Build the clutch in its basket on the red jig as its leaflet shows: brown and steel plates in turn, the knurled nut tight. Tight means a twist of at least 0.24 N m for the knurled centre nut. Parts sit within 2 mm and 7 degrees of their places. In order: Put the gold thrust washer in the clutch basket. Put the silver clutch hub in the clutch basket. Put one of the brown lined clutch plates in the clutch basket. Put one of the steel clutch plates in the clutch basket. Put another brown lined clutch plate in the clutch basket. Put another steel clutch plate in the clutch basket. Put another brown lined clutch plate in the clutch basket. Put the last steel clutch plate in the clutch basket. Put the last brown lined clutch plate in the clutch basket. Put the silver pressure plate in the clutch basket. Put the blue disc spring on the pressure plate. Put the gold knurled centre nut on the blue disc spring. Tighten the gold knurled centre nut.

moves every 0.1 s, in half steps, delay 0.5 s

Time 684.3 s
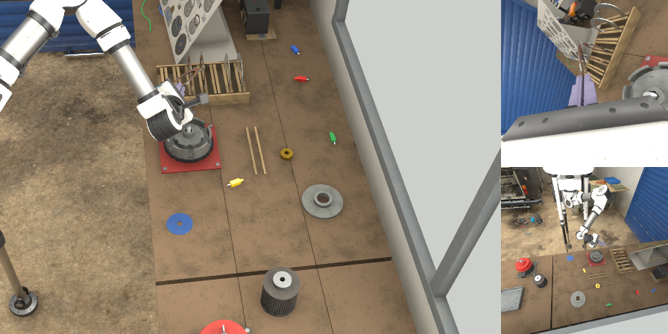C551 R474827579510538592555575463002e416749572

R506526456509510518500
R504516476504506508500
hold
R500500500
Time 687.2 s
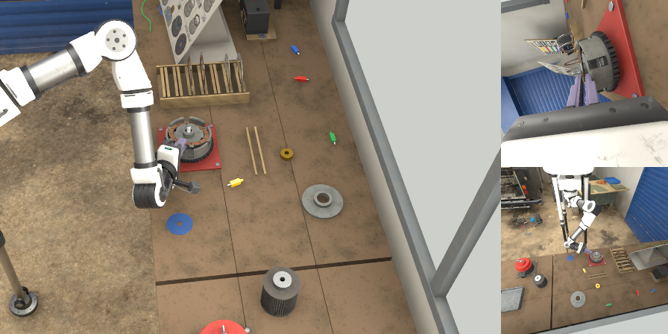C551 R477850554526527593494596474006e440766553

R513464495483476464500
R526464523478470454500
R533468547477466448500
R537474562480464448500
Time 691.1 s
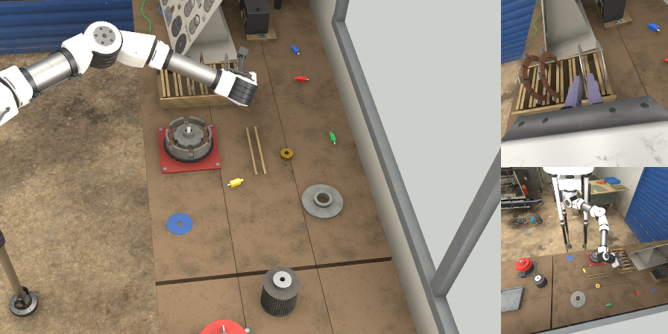C551 R506847616486557581599500517002e429784570

R499438497499502502500
R497420491501506506500
R490424479501514513500
R481432460504528527500
R472442442506540541500
R467458431510548548500
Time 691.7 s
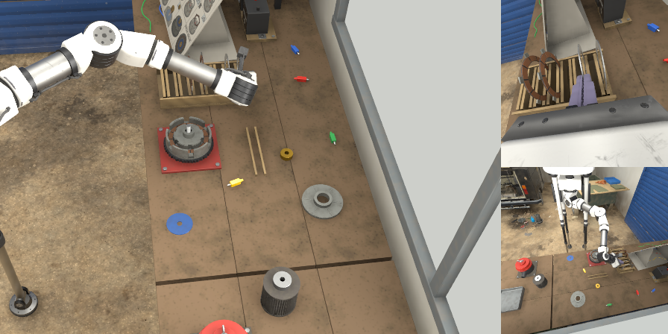C551 R506844616486557581599500517001e428780571

R467472429513548552500
R467486429514548553500
R465494427514548553500
R465502427517546553500
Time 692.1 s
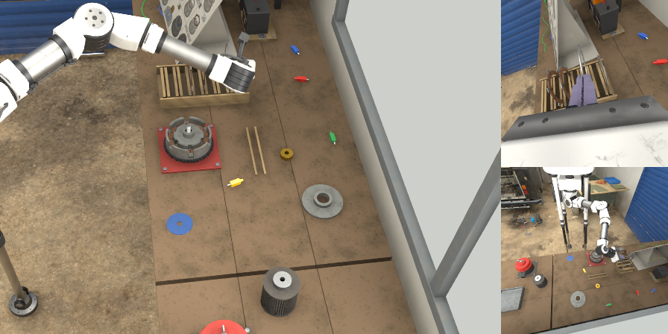C551 R504830611490555583599509505001e424771573

R465510427522544554500
R464518425523544555500e510490490
R461524422524544553500e511498491
R459532421527542552500e527500478
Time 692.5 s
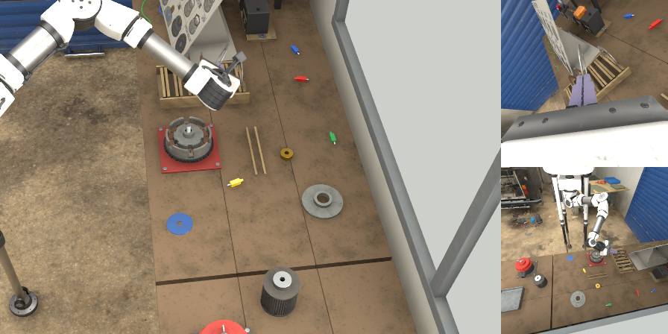C551 R497823596503546589586544474001e419759574

R459538418528540551500
R460544417529534546500
R462546421526528540500
R471542436520520528500
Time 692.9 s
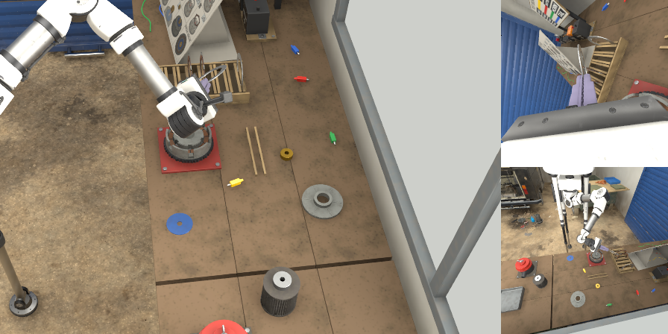C551 R489824581518536591550576460001e419752571

R478534454513512516500
R488522475
R496508492501500503500
hold
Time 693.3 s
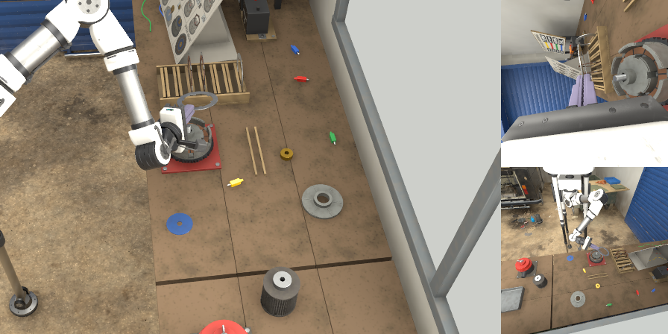C551 R479833562535526590504596471001e430754562

hold
R501518503498500499500
R501536506497500501500
R501540506
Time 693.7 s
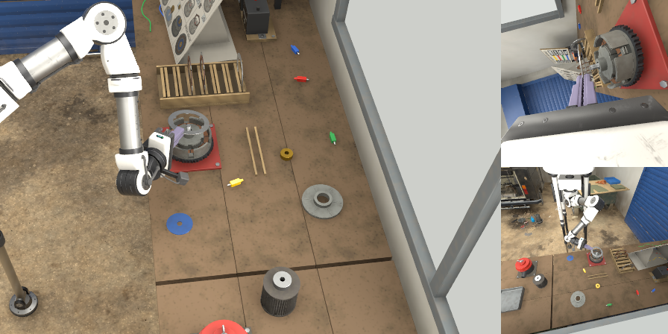C551 R475839554539523589491597479001e435759558

R502532504
R500528500
R500524500
R500514500
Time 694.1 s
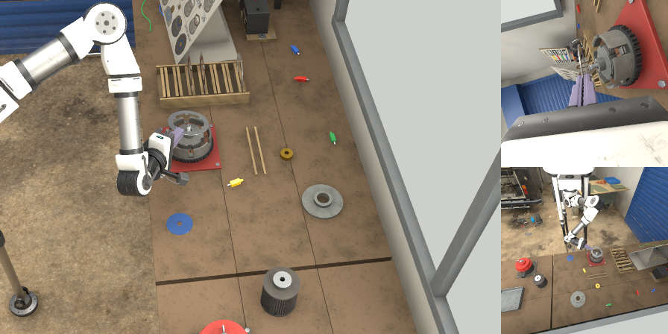C551 R475840554539523589491597478001e435760559

hold
hold
hold
hold
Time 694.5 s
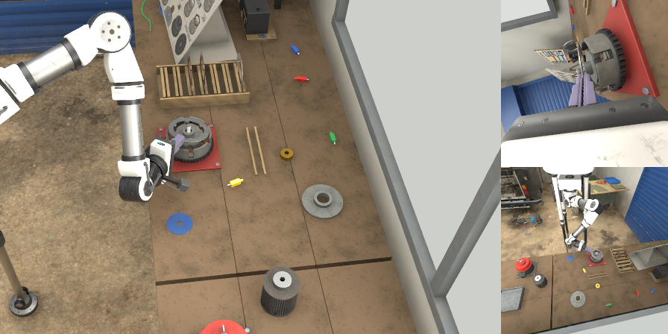C551 R476848555538524589491597477001e437766559

R499500502500500500510
R499500502500500500506
hold
R500500500
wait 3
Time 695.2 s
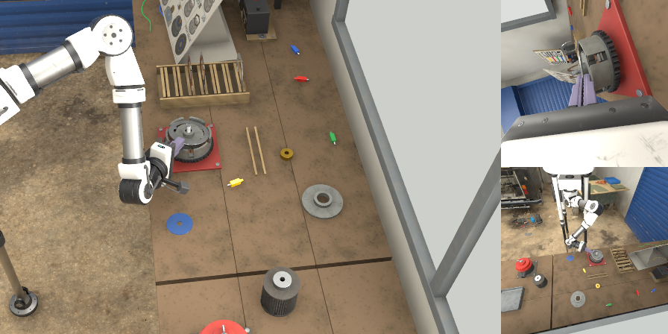C551 R476850555539525589491597477001e437767559

hold
hold
R496498492
R492496483
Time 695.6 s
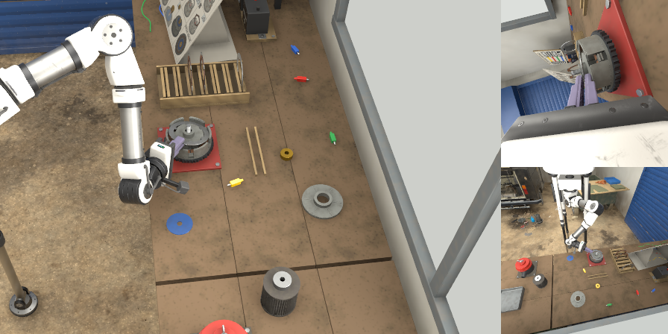C551 R476850555539525589491597477005e437767559

R490494476
R488490472498498496516
R484480470492490487500e509488484
R480472472483482476500e505470482
R486466493476472464500e489470502
R493468522472464456500
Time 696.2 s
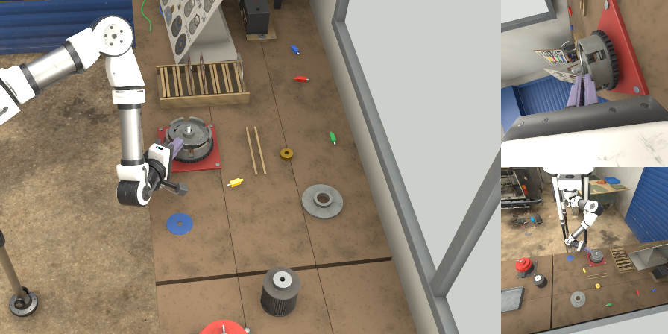C551 R474849552539525589491597477005e438767558

R502474550472460452500
R509478564475460451500
R512482574478460451500
R513484579478458451500
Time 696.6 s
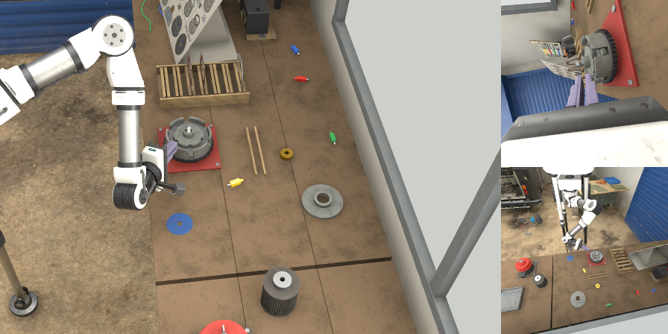C551 R471844547532529590509594467020e438763556

R516486583481458450500
R516488586482458452500
R517490589485456451500
R516492591487454452500e468498522
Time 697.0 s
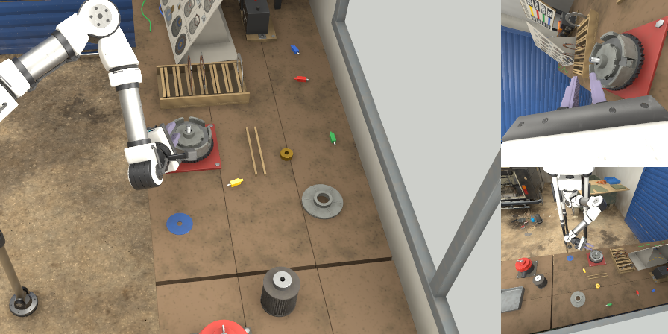C551 R472838559517538591551576459021e427761568

R516496591490454452500e474496516
R516498593491454453500
R512506588493458457500
R510514582494464462500
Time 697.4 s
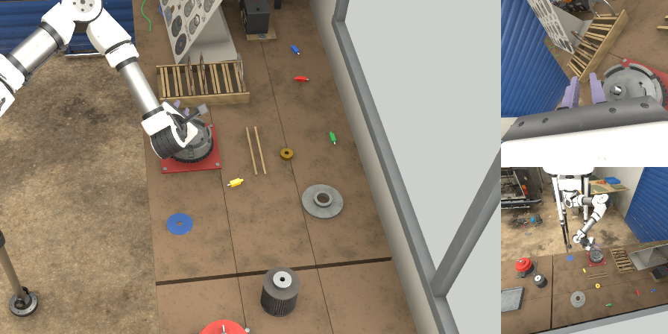C551 R475836575504546589581550470021e419762575

R506520565496474473500
R504522544499484484500
R501514523500494493500
hold
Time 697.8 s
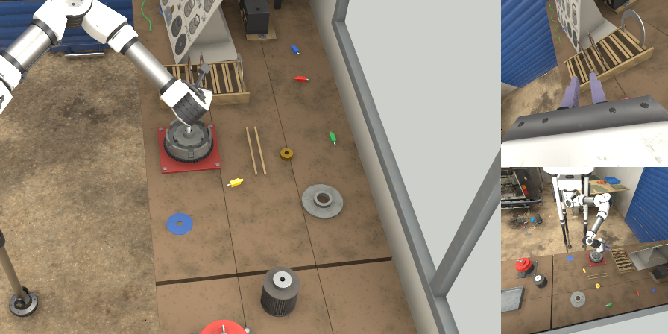C551 R479836595491553584599517500021e412764580

R500500500
hold
R500504500500500500494
R499514509
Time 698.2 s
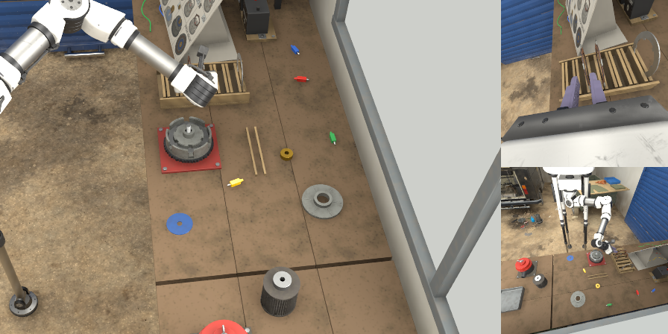C551 R480840607486557581599500517021e409770583

R498524518
R495530521
R496528519
R499516512
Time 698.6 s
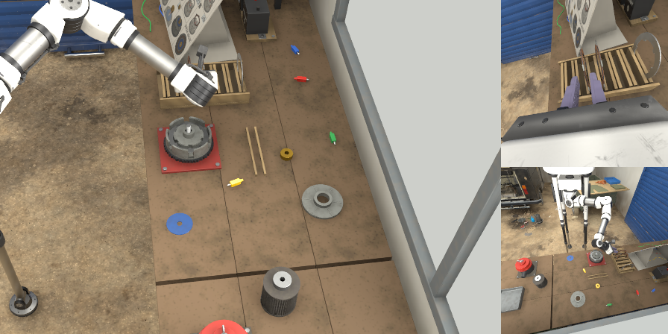C551 R480840607486557581599500517021e409770583

hold
hold
R500500500500500500486
hold
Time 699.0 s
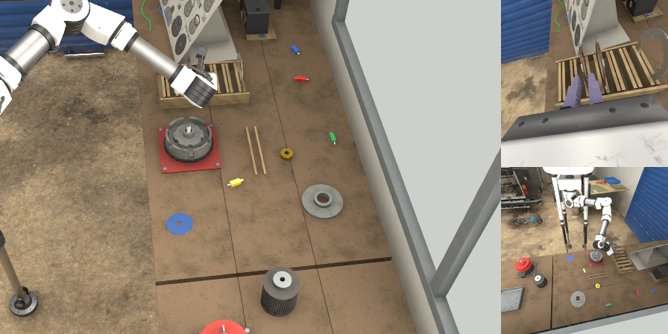C551 R479845610486557581599500517015e409772584

hold
hold
hold
hold
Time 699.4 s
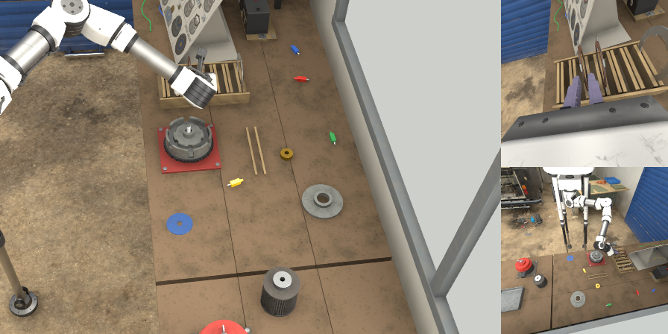C551 R479846611486557581599500517008e409774584

R500472500
R499444497
R500426493501506503500
R499428484502512511500
R498438467504524527500
R499452448506534541500
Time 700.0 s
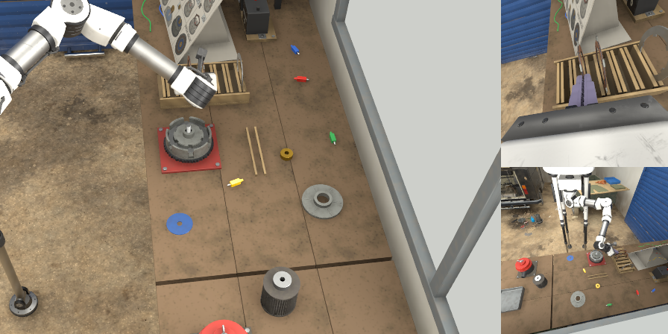C551 R479844611486557581599500517002e409773584

R499466438509542547500
R500478437511544551500
R498490436513544552500
R498500436513542552500
